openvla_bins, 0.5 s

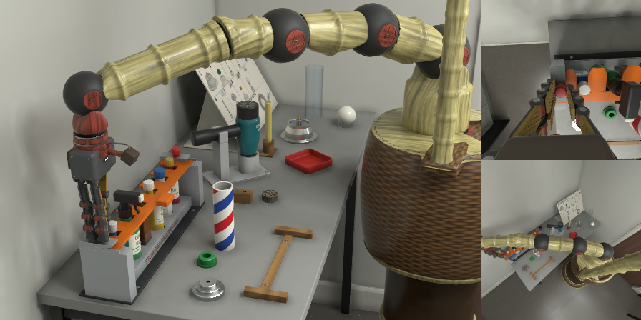R -274 133 1423, 1 91 41, 29 -40 87, 20. Camera 874, -2 -91 -42

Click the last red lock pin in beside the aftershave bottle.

127 123 125 128 128 128 0
